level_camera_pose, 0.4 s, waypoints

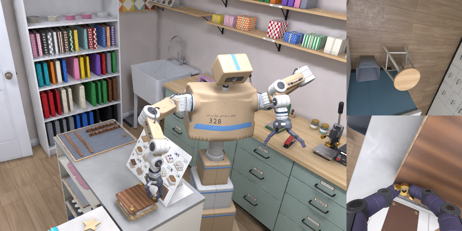R -41 1093 1139, 0 100 0, -88 0 48, 10, tips 0 -13 146, 0 13 146. L 608 838 1263, 14 91 -40, 73 -36 -58, 126, tips 0 101 127, 0 -100 130. Base. Camera 2031, 3 48 88, 100 -5 0
R490773535500600500412500548010t500500500i500500500 L652710566514591460573464442126t500500500i500500500 B500500500

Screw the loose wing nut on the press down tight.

R490773535500600500488500599000t500517492i500477488 L652710566514591460573463442126t500500499i500498499
